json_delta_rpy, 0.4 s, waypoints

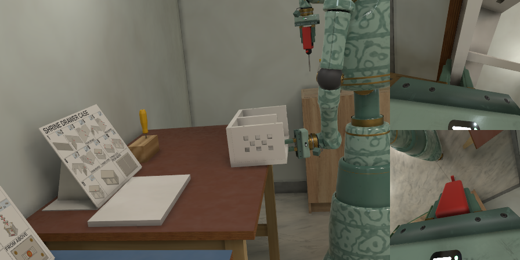R 316 -329 1192, 0 -1 -100, 100 -7 0, 42. L 300 262 813, 87 50 -3, 3 1 100, 17. Base. Camera -316 1973 1297, 49 -85 -21, -87 -48 -11

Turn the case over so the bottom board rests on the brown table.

{"right": {"position": {"x": -0.4, "y": -0.2, "z": 1.1}, "grip": 0.29}, "left": {"position": {"x": 0.5, "y": -1.3, "z": -10.5}, "rotation": {"roll": 0.2, "pitch": -0.5, "yaw": 0.0}, "grip": 0.00}, "base": {"forward": 0.0, "left": -0.1, "turn_left": 0.0}}
